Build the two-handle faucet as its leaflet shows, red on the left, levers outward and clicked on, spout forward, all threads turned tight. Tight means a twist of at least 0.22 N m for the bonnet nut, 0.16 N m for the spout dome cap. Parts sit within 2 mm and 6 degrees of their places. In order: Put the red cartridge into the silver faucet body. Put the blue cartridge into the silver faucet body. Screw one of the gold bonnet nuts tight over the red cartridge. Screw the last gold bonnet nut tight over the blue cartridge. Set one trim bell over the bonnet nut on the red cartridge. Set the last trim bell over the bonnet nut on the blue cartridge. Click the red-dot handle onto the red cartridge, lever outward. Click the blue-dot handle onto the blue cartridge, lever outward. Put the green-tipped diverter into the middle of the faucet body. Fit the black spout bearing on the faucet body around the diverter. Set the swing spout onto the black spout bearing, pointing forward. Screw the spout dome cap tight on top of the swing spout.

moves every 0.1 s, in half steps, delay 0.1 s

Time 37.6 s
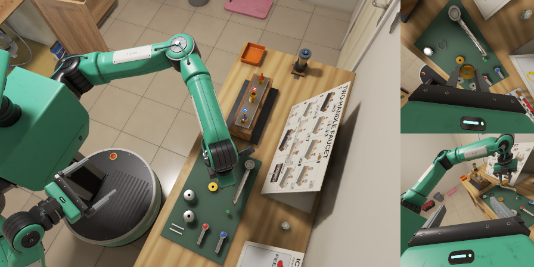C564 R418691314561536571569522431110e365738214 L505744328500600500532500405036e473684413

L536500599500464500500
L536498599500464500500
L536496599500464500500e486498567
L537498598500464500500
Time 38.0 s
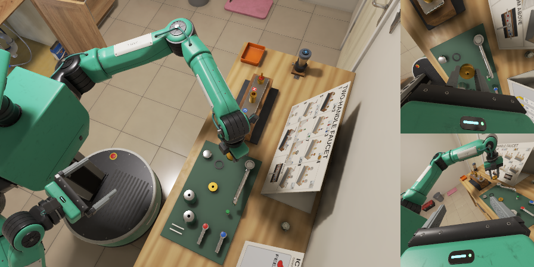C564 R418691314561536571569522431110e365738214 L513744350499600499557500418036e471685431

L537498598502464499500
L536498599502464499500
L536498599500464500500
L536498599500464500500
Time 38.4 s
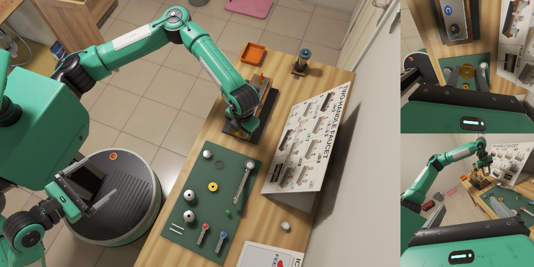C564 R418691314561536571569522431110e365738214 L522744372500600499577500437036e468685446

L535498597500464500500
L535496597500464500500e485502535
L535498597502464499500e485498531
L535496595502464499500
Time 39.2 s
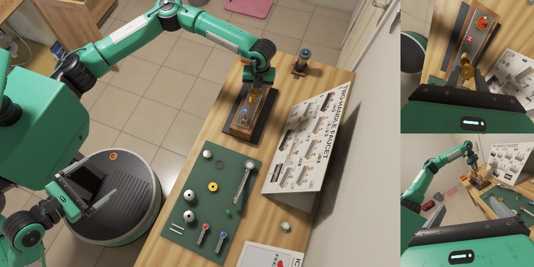C564 R418691314561536571569522431110e365738214 L539744415500600499599500488036e460688464

L530498584500468500500
L527498574500472500500
L518496554502480499500
L512496535502486499500
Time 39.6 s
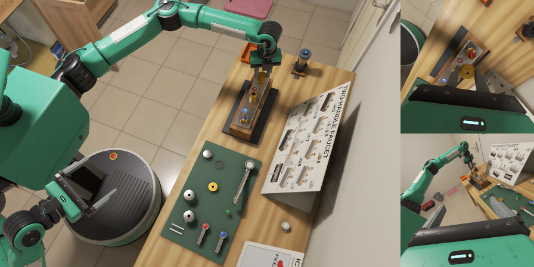C564 R418691314561536571569522431110e365738214 L546744433500600499599500511036e458690466

L504496516
hold
hold
hold
hold
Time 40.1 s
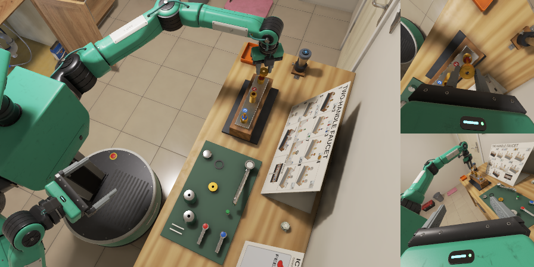C564 R418691314561536571569522431110e365738214 L547744437500600500599500515036e458690466

hold
L495496496
hold
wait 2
L496506509
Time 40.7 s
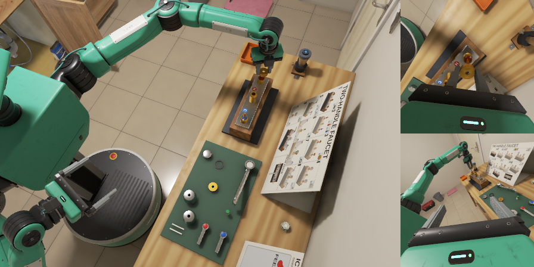C564 R418691314561536571569522431110e365738214 L547744436500600500599500515036e458690466

L494514519
L494522515
L497522504
L498514496
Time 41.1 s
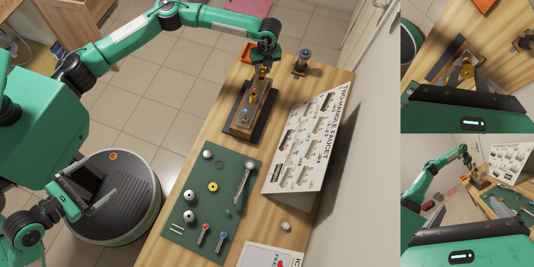C564 R418691314561536571569522431110e365738214 L547748439500600500599500515036e458691468

hold
hold
hold
hold
L497500499
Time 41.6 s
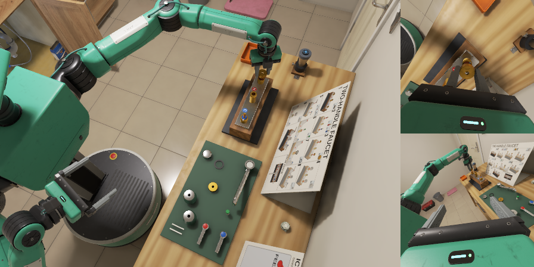C564 R418691314561536571569522431110e365738214 L547750439500600500599500515036e458692468

L497506499
L497508499
L497508499
L497508499
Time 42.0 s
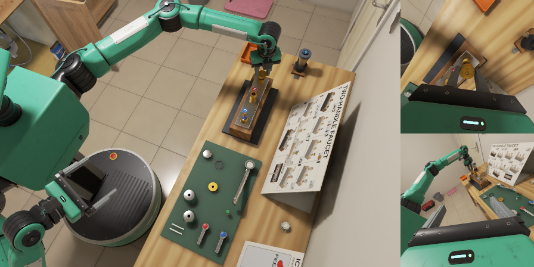C564 R418691314561536571569522431110e365738214 L547752439500600500599500515036e458693468

L497506499e503498494
L497506499e503496494
L496506497
L496508500
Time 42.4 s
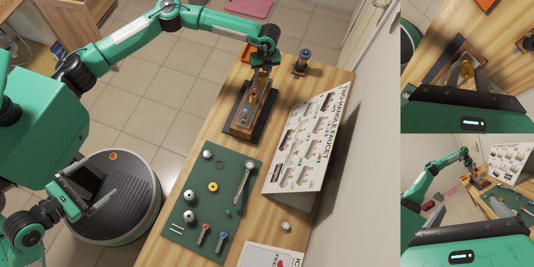C564 R418691314561536571569522431110e365738214 L547754439500600500599500515036e458693467

L497508499
L497508499
L497506499
L497504499
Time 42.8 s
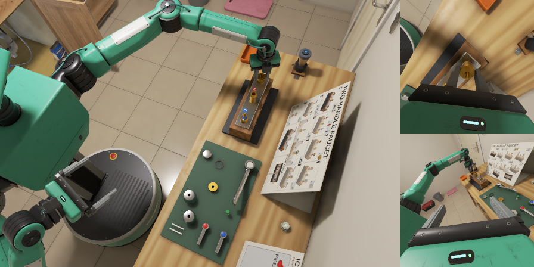C564 R418691314561536571569522431110e364738214 L547756439500600500599500515036e458694468

hold
hold
L499502498500544500500
L499500498500590500500
L497500499499608498500
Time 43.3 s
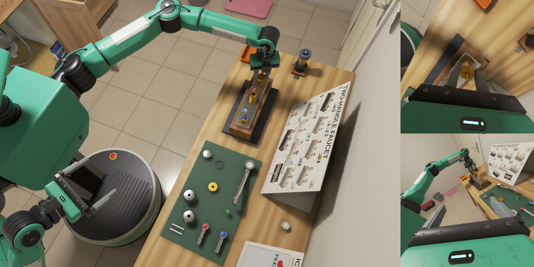C564 R418691314561536571569522431110e364738214 L547756439500600500600500502036e458694467

L497498499499608498500
L497498499499608498500
L497498499499610498500e503498494
L497498499499610498500
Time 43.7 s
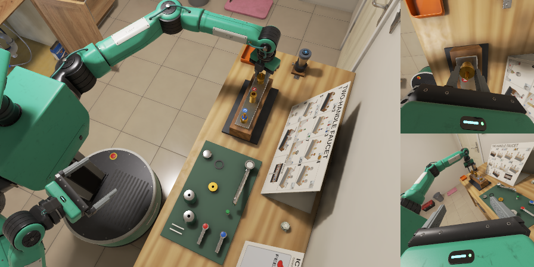C564 R418691314561536571569522431110e364738214 L547757439499600500570500428036e458695467

L497498499499606498500
L497498499499606498500
L497498499499608498500
L497498499499608498500
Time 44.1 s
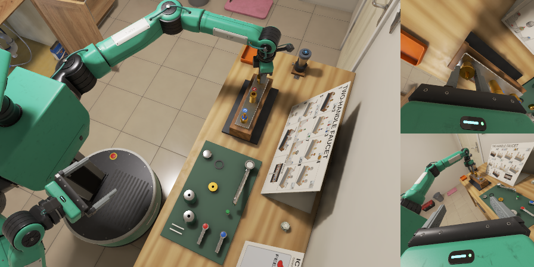C564 R418691314561536571569522431110e365738214 L547757439499600500494500400036e459695467

L497498499499606498500
L497498499499606498500e504498495
L497498499499608498500
L497498499500608500500
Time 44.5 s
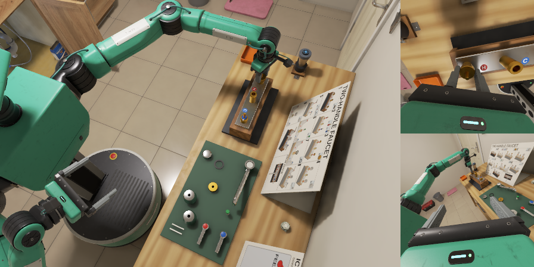C564 R418691314561536571569522431110e365738214 L547757439500600500423500436036e458696467

L497498499500608500500
L498498501499608498500
L498498501499608498500
L498498501501608497500
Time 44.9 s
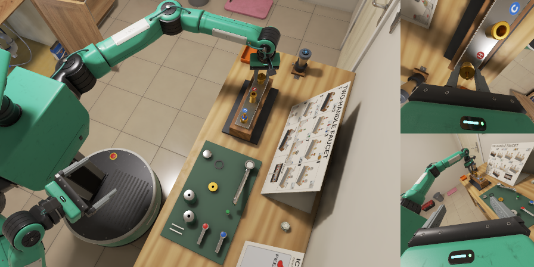C564 R418691314561536571569522431110e365738214 L547757439500600500401500513036e458697468

L498498501501608497500e503496496
L498498501499608498500
L498498501499606498500
L498498501499606498500
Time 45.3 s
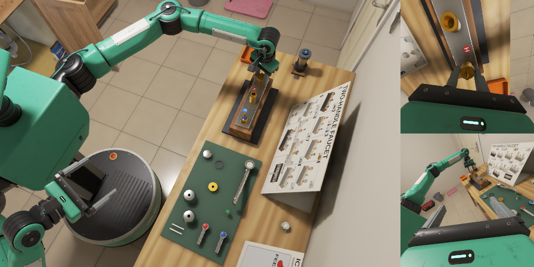C564 R418691314561536571569522431110e365738214 L546757439500600501443499582036e458697468

L498498501499600498500
L500498500499562498500
L499498498499520498500
hold
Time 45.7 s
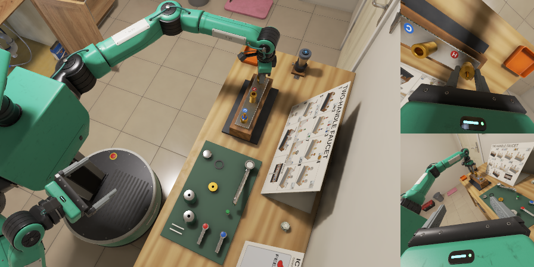C564 R418691314561536571569522431110e365738214 L546757439500600501506499600036e458698468

hold
L500498500499500498511
hold
L497498499
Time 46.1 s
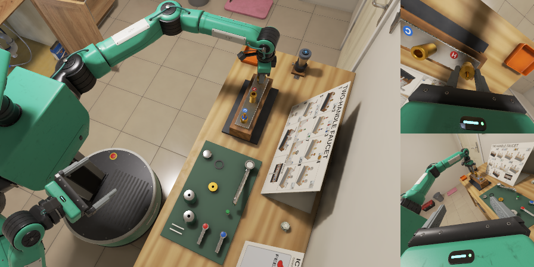C564 R418691314561536571569522431110e365738214 L546757439500600501508499600040e458698468

hold
L497496499498476501500
L497496499498432501500
L499496498500402500500e505496493
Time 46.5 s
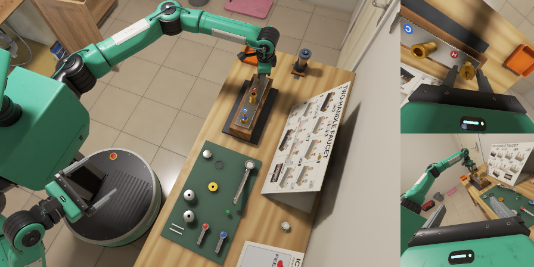C564 R418691314561536571569522431110e365738214 L547757439500600500500500600047e458698468

L499496498500396500500
L497496499500396500500
L496498500501394502500
L497498499500392500500e505494493
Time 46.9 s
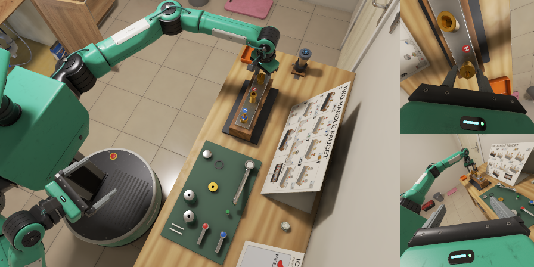C564 R418691314561536571569522431110e364738214 L547757439500600500431500572047e458697468

L499498498500394500500
L497496499500394500500
L497496499500396500500
L497496499500394500500
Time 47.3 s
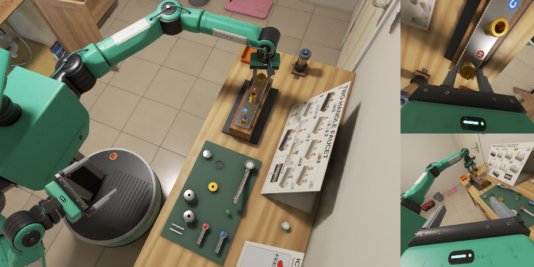C564 R418691314561536571569522431110e364738214 L547757439500600500400500498047e458697468

L496496497500394500500
L496496497500394500500e503494494
L497496499500394500500
L497496499500396500500
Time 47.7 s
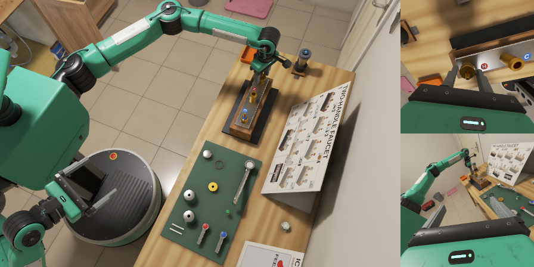C564 R418691314561536571569522431110e365738214 L547757439500600500433500426047e458696468

L497498499500394500500
L497498499500394500500
L497498499500392500500e503492494
L497498499500394500500
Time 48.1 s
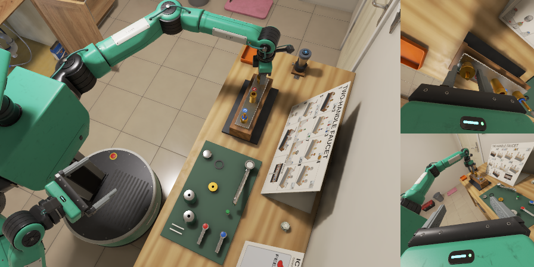C564 R418691314561536571569522431110e365738214 L547757439500600500507500400047e458696468

L496494497500396500500
L496496497500394500500
L497496499501394502500
L497496499499394503500
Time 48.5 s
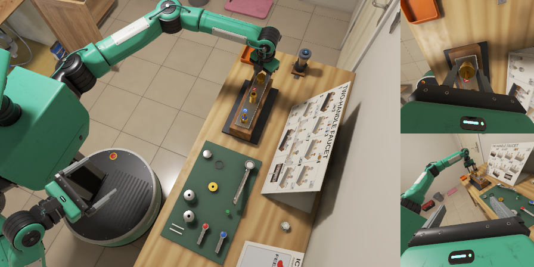C564 R418691314561536571569522431110e365738214 L547757439500600500577500436047e458695468

L497496499500394500500
L497498499500394500500e502492495
L497498499500394500500
L497496499500394500500
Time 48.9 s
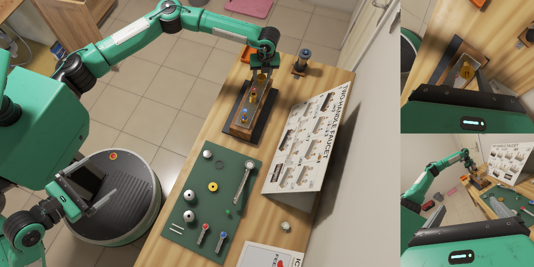C564 R418691314561536571569522431110e365738214 L547757439500600500599500513047e458694467

L497496499500394500500
L497496499500418500500
L497498499500462500500
hold
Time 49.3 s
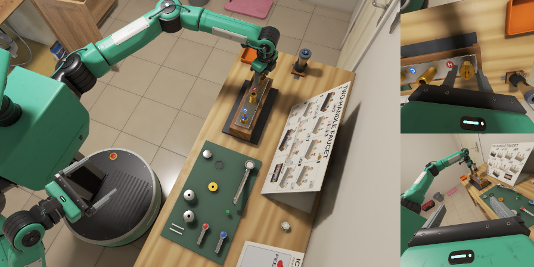C564 R418691314561536571569522431110e365738214 L547757439500600500565500576047e458694467

L497496499500500500500
L497496499500500500460
L497496499500500500460
L497498499500500500460
hold
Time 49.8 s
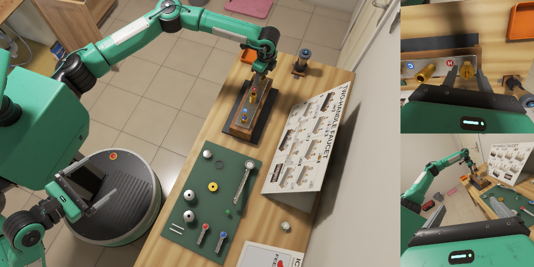C564 R418691314561536571569522431110e365738214 L547757439500600500562500579047e458694467

L496496497500500500460
hold
L497496499500524500500
L497496499500568500500
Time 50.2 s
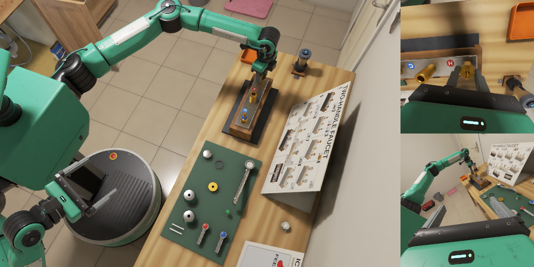C564 R418691314561536571569522431110e365738214 L547757439500600500564500577036e458694467

L498496501502596499500
L498496501501604497500e504502495
L498496501499606498500
L498496501501608497500
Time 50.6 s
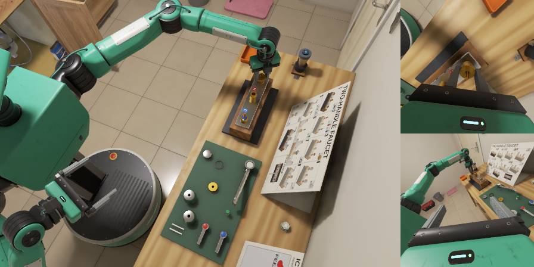C564 R418691314561536571569522431110e365738214 L547757439499600500599501517036e458694467

L498496501501608497500
L498496501501606497500e504500495
L498496501499606498500
L498496501499604498500
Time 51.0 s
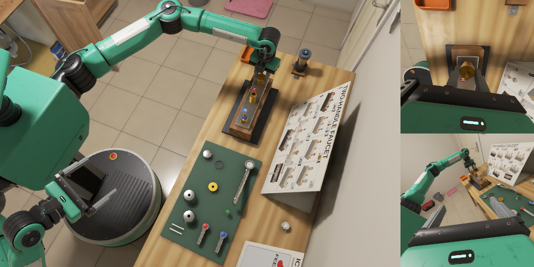C564 R418691314561536571569522431110e365738214 L546757439499600500579501439036e458695467

L500496500498606496500
L500496500498606496500
L500496500498606496500e501498497
L500496500498606496500
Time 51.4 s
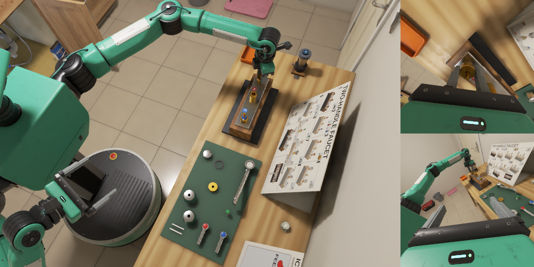C564 R418691314561536571569522431110e365738214 L546757439499600501510501401036e459696467

L500496500499606498500
L500496500499606498500
L500496500497606499500
L500496500497608499500
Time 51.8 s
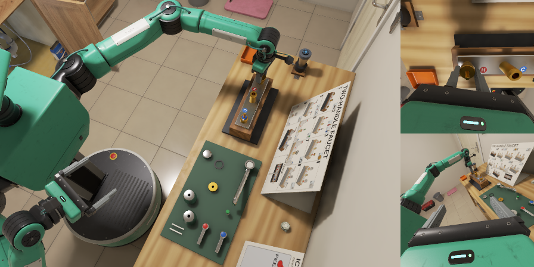C564 R418691314561536571569522431110e365738214 L546757439500600501435500424036e458696468

L500496500499606498500
L499496498499606498500e504500495
L499496498499608498500
L499496498499606498500
